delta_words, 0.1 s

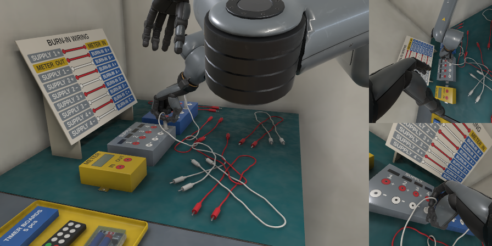R -59 350 953, -6 100 1, -84 -6 54, 0, tips 17 37 108, 24 51 104, 6 44 72, -13 40 64. L -35 91 724, -16 98 -14, 38 -7 -92, 96, tips 17 13 122, 29 -106 123, 6 -107 125, -18 -107 121. Base. Camera 424, 0 35 94, 100 0 0

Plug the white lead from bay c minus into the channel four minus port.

R away 1 tipaway 0 open 1t500500500i501509507m500500503r500500503 L left 1 down 1 away 1 tipaway 0 B500500500
